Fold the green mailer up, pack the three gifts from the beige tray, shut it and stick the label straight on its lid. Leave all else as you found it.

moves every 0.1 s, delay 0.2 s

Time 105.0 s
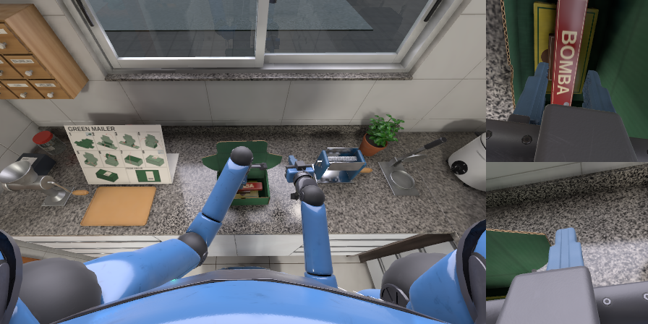C556 R552665366491537592600502509000e555655233 L497688349496599513504487599041e463649271 E499556

R500499500 L474490489513520515500
L475489490512520515500
L475488493512519515500
L474488499513519514500
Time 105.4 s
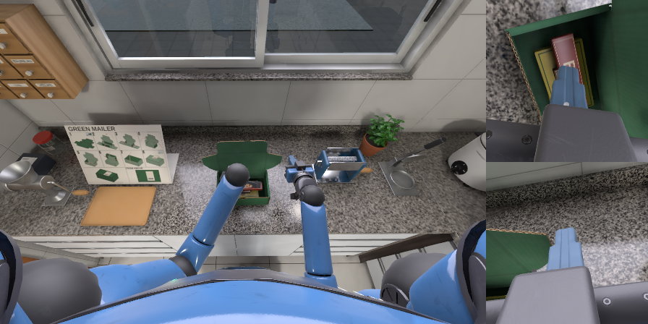C556 R551664366491537592600502509000e555655233 L485681343481590539541472587000e456654256 E499556

L474489504513520514500
L473488510513519514500
R499499500 L473488515513519514500
L473488520513519515500
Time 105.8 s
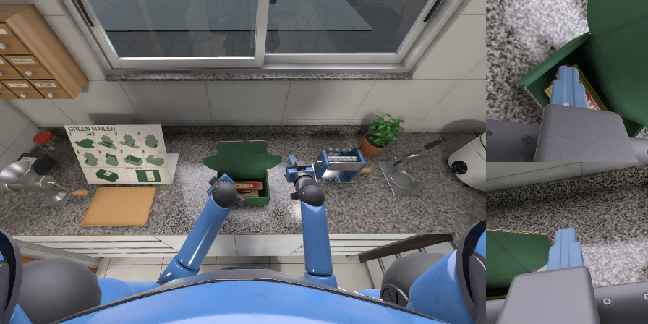C556 R551664366491537592600502509000e555655233 L474676343478576561571469563000e447656242 E499556

L473487523513519515500
L473487525513520514500
L474488524512520513500
L475489522512518513500
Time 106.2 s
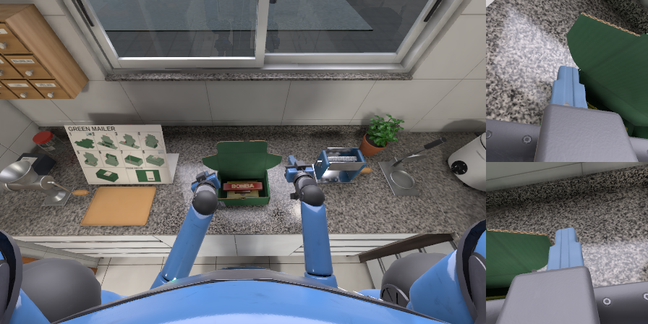C556 R551664366491537592600502509000e555655233 L461670351484558580592479533000e443655231 E499556

L477489520512516512500
L483492514508511508500
L492496507504505504500
L499499502501501501500
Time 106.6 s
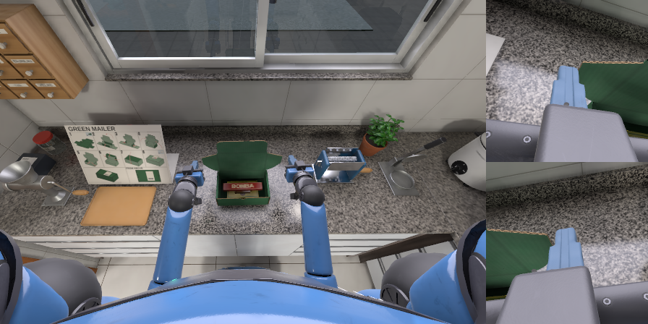C556 R551664366491537592600502509000e555655233 L452666360497543590600493506000e447654228 E499556

hold
hold
hold
hold
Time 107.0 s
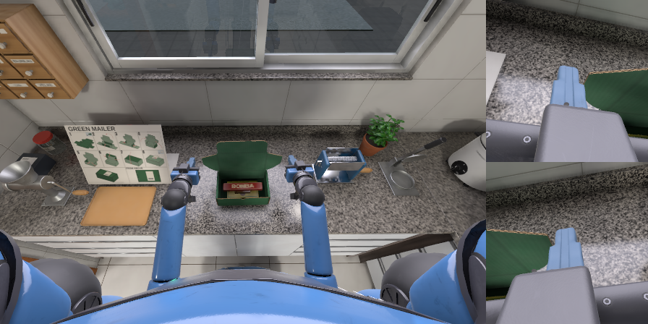C556 R551664366491537592600502509000e555655233 L448664362502538593600498499000e448655229 E499556

R500499500
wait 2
R500501502 L500501502
R498506515 L501506515
R496512529 L502512529
R495515536500500501500 L503514536
